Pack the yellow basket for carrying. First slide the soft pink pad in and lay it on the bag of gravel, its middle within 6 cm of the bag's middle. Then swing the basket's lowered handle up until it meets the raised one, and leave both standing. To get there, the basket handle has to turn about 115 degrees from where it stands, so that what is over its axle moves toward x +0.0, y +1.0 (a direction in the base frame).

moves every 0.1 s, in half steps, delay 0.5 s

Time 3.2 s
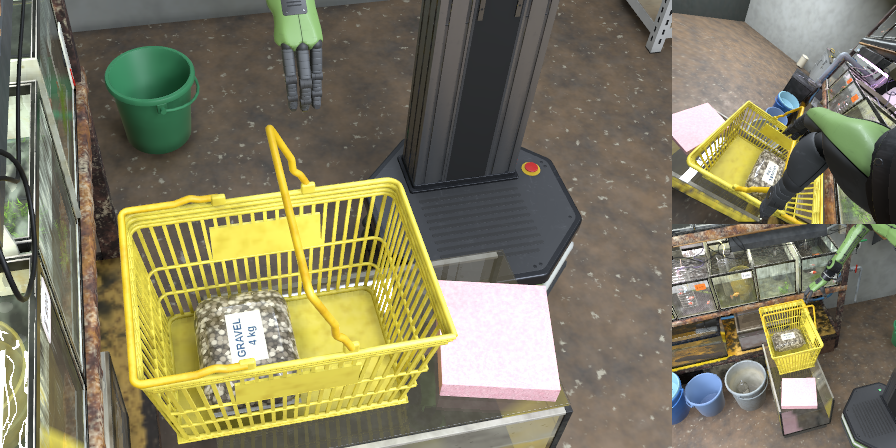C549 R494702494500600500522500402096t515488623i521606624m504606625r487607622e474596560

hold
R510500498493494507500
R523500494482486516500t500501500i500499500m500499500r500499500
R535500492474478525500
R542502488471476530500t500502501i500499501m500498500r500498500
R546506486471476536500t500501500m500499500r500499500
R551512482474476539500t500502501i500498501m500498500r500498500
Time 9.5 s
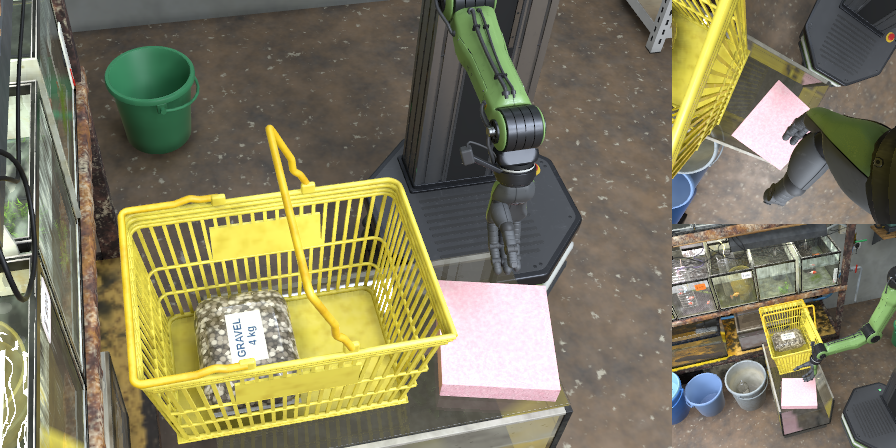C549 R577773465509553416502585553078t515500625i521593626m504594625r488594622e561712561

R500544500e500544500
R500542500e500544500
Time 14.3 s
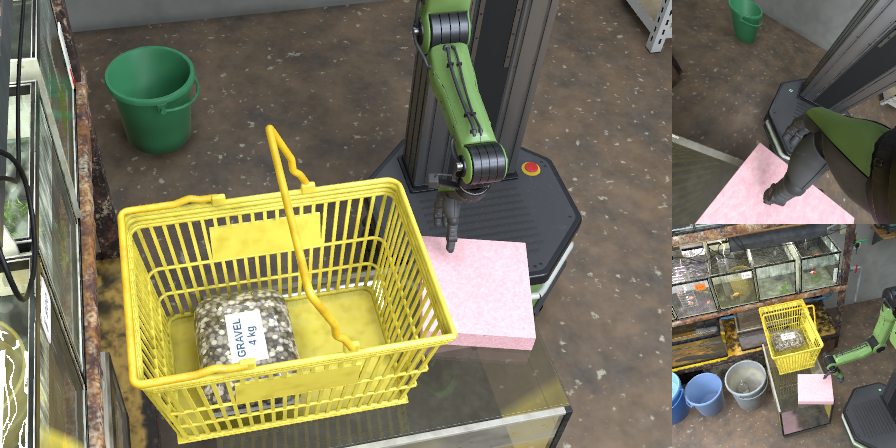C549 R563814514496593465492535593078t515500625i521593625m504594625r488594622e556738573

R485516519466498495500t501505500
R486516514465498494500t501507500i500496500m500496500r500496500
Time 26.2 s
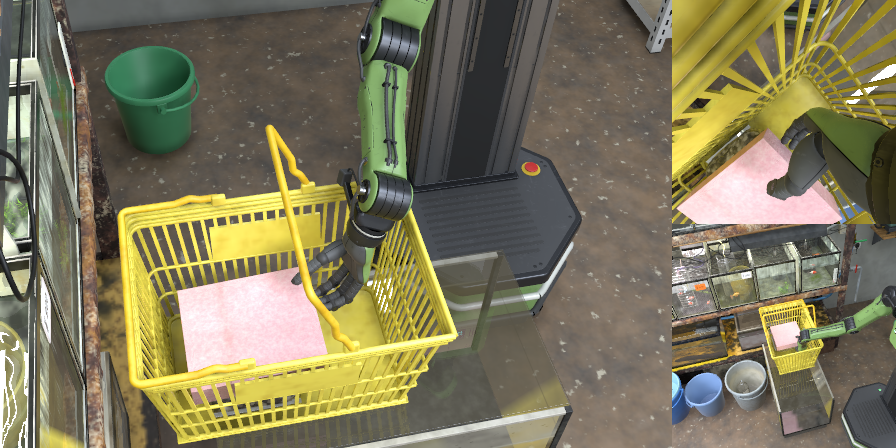C549 R499790466421547460543588518059t515510624i521584626m504584625r487584622e528726547

R541388489454518481500t500504500i500498500
R528386488451522478500t500500499i500498500m500498500
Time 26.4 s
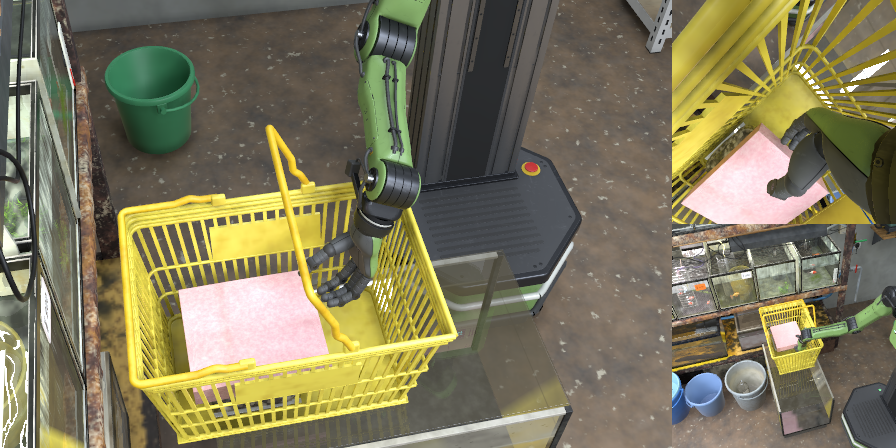C549 R502783465420544460546589507058t515510624i521584626m504583625r487583622e526727550

R507388484447526477500t500503500
R484394482447528477500t500499500i500500499m501500500r500499500
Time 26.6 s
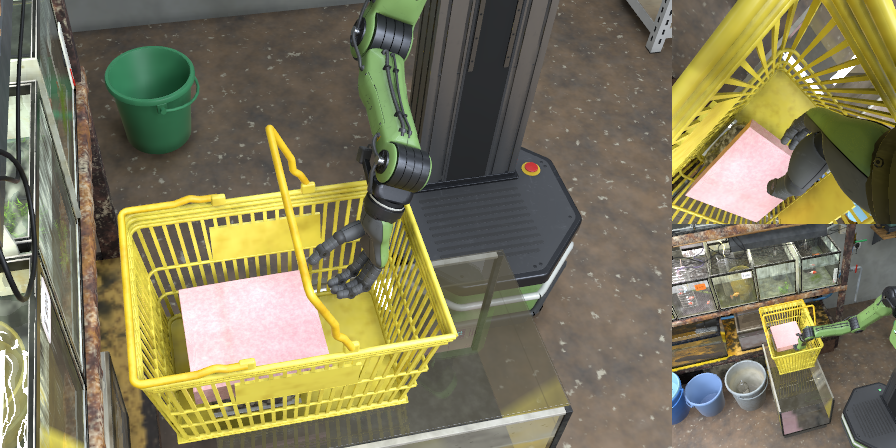C549 R507774464419542459549587494058t515511625i521584626m504583625r487583622e524728554

R467398479449528476500t500504500i500497500m500499500
R456402480450528474500t500499500i500499500r500498500
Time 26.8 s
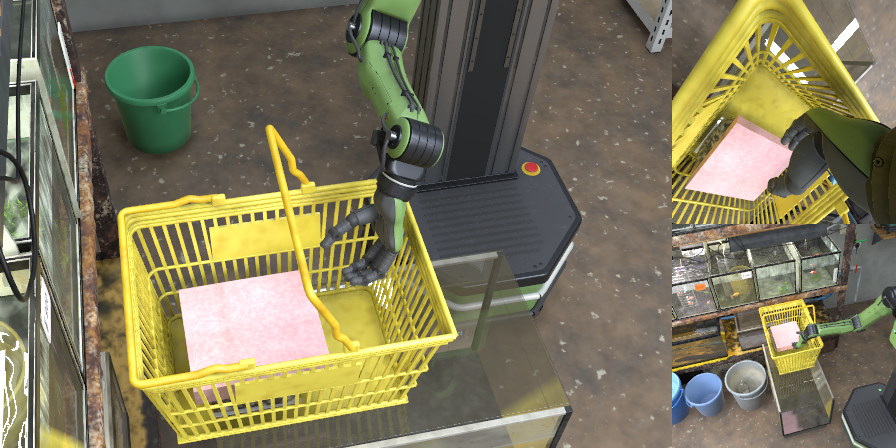C549 R512763464419540457553582477054t515513625i521582626m504582625r487582622e522727557

R450408480451526473500t500504500i500498500m500498500
R449414481456524474500t500499500m500499500r500498500
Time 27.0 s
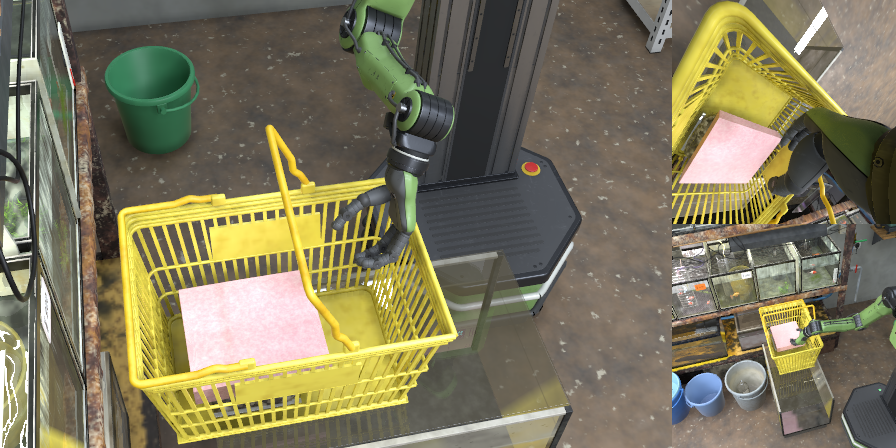C549 R515751462419539457557571458052t515514624i521581626m504581625r487581622e518726558

R444428483460524473500t500504500i500497500m500499500
R442440483464522471500t500499500i501500500r500498500
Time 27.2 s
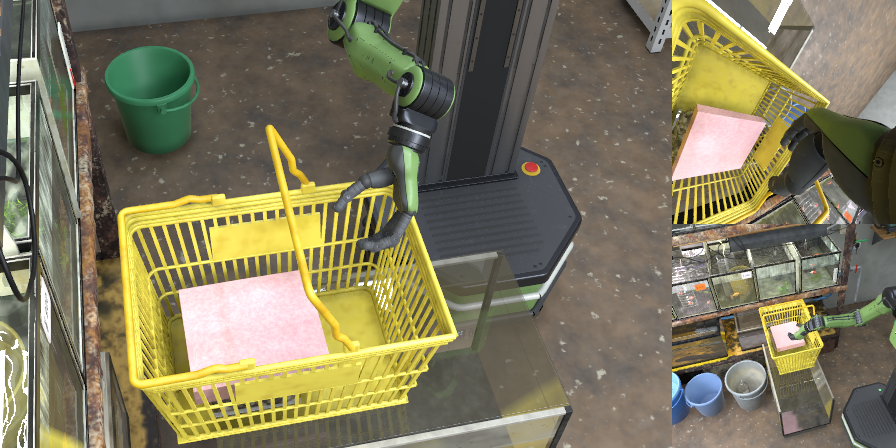C549 R512739460418538458557556440051t515515624i521581625m504581625r487581622e511721558

R440458484467522468500t500504500i500498500m500498500r500499500
R439474486472524465500t500499500i500500501m500499500r500498500
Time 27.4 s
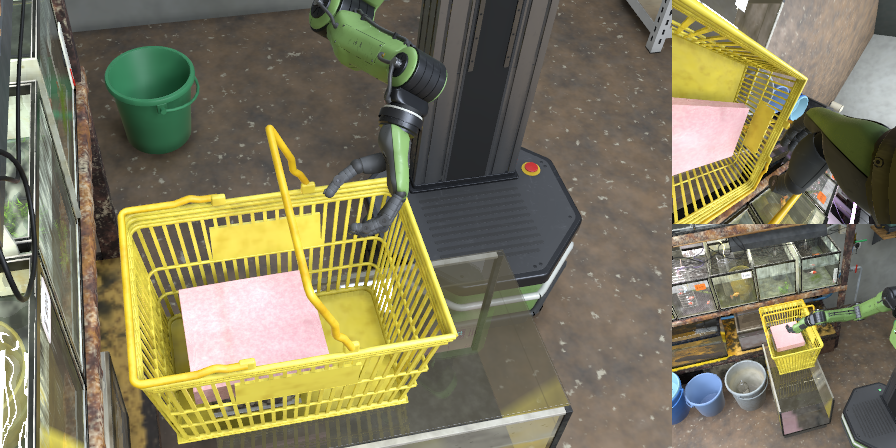C549 R507729458417538459555539426049t515516624i521579625m504580625r487580622e502715558

R435492487475524462500t500504500i500497500m500499500r500499500
R433506489475526460500t500499500i500499500r500498500
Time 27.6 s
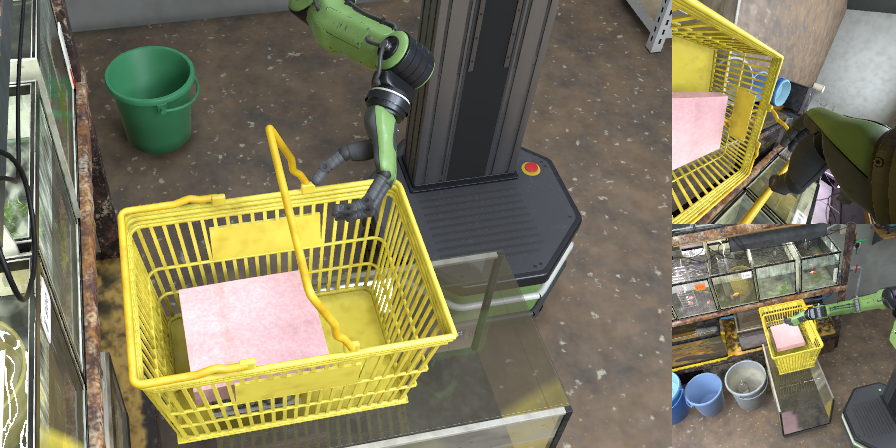C549 R502721456418540460551521417047t515517624i521579625m504579625r487579622e494707558

R433516491476526455500i500499500m500498500r500499500
R433524491476528452500t500499500i500499500m500499500r500499500
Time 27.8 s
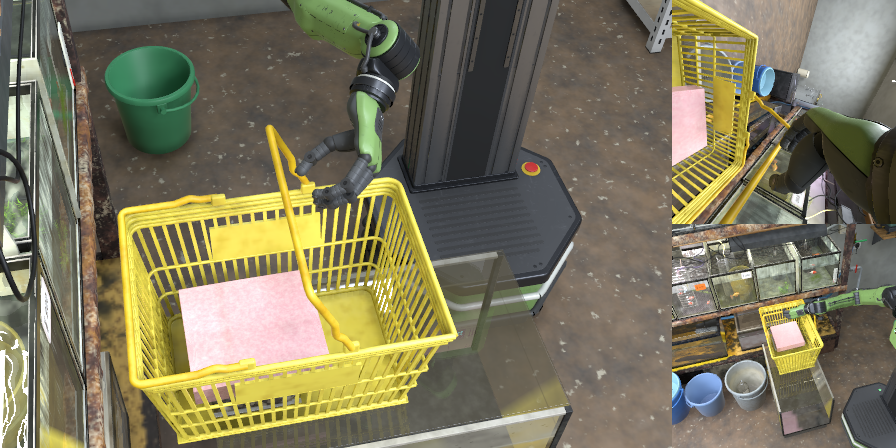C549 R496715454419544461546505411046t515517624i521578625m504579625r487578622e487698558

R432530493475528451500t500505500i500497500m500499500r500499500
R431532494475528448500t500502500i500498500m500498500r500498500
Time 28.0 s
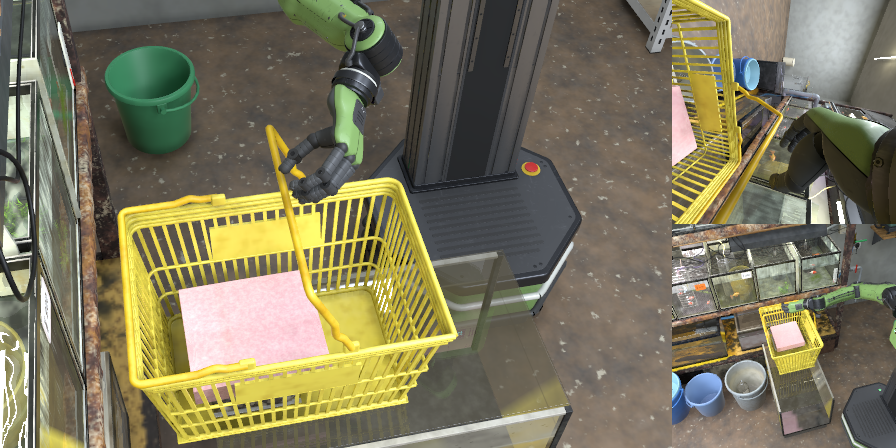C549 R489714453422551463537491408044t515518624i521577626m504578625r487577622e483691558

R431532497475528448500t500504500i500497500
R432532499473528450500t500499500i500499500m500497500
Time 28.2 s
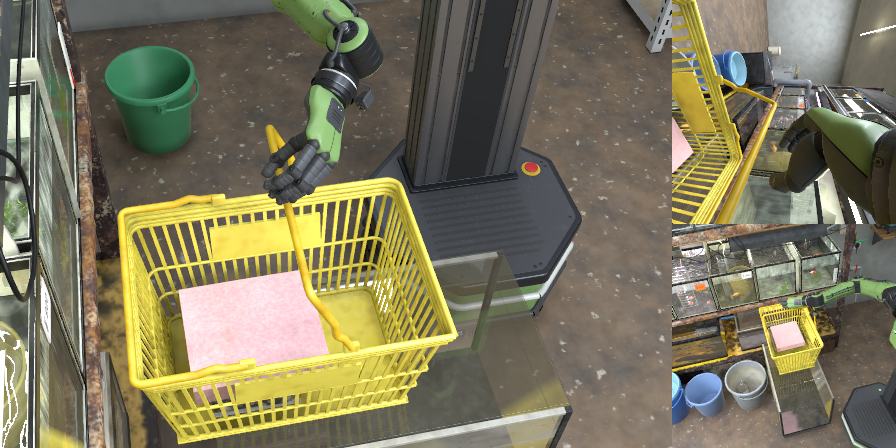C549 R483715452427559466526478406043t515519624i521576625m504578625r487576622e480685559

R435534501472530448500r500499500
R435534504472530448500t500499500m500499500r500499500
